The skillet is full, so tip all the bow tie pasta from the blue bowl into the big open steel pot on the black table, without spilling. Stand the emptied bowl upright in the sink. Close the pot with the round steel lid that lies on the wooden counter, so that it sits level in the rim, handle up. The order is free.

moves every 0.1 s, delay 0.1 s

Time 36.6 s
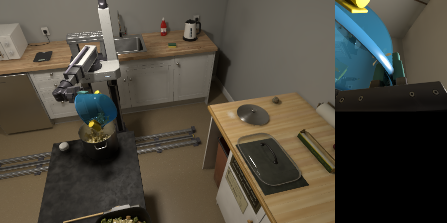C542 R381700511596481480493412546010e337710546

R478479502499500488500
R484485502499500491500
hold
hold
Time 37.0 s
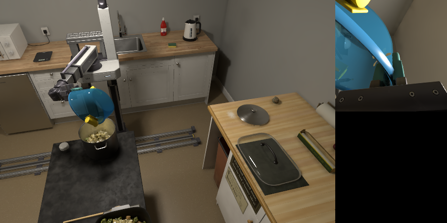C542 R374694512593470480482413547009e332709546

hold
hold
hold
hold
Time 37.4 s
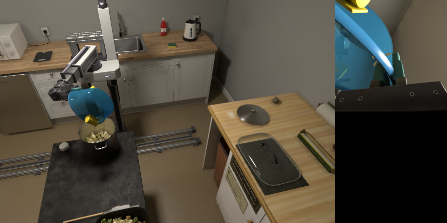C542 R374694512593469480482413547009e332709547

hold
hold
hold
hold
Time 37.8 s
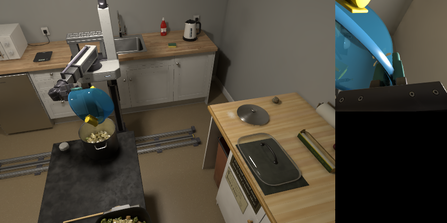C542 R374694512593469480482413547009e332709547

hold
hold
R500496500
R500489500e500491500
R500481500e500483500
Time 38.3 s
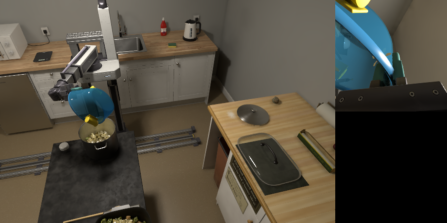C542 R374694512593469480481414547009e332709547

R500473500e501477500
R500467500e501475500
R500467500e501475500
R500469500e501475500
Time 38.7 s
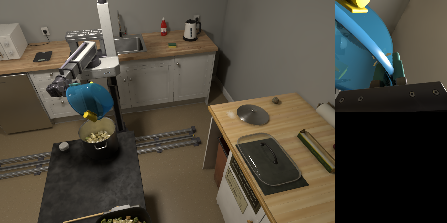C542 R374684512592467480480414547009e332701546

R500471501e500475500
R500471501e500475500
R500471500e500475500
R500472500e500475500
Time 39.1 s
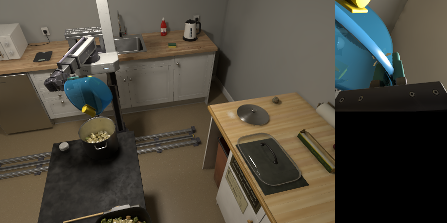C542 R374674512592467480480414547009e332691547

R500477500e499475500
R500484500e499483500
R500493500
hold
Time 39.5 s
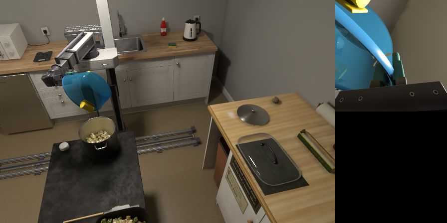C542 R374667512593469480482414547009e332682547

hold
R508506500500500503500
R517513499500500508500
R529523498501500513500
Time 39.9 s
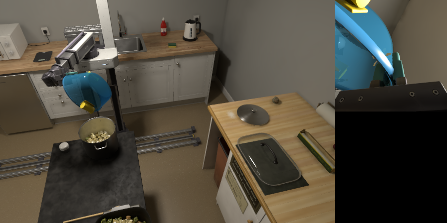C542 R376669512594472480484413547009e332682546

R536530497502500517500
R540534497502500520500
R541534497502500521500
R540535497502500521500
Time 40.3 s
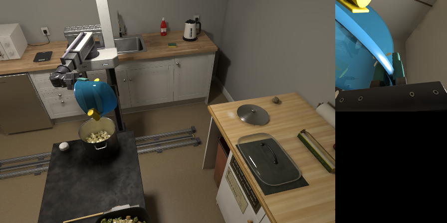C542 R390680511598495479505411545009e341682546

R540535497502500521500
R540535497502500521500
R541534497502500521500
R541533497502500521500
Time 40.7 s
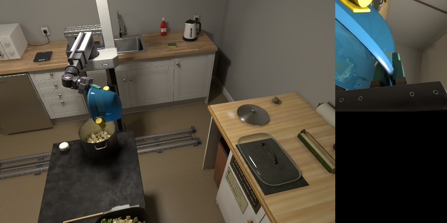C542 R405694510595523479530415543009e354682545

R542533497502500521500
R543531497502500521500
R544530497502499521500
R544528497501499521500
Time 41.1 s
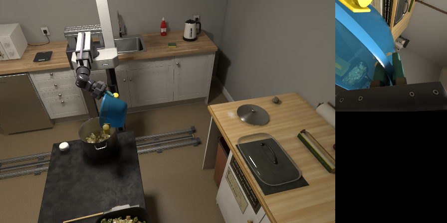C542 R422707508584550480553426541009e372682543

R543526496501500521500
R544525496501500521500
R545524497502500520500
R544522497502500520500
